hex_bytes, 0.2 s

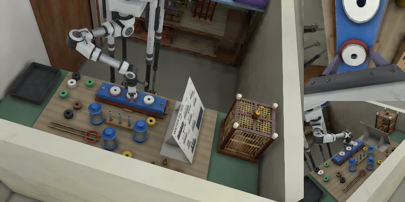R -37 1364 1058, 1 100 0, 6 0 -100, 85. Base. Camera 1446, 5 80 60, 100 -7 0

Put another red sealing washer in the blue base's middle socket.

7FF8018008158127FF149800800800
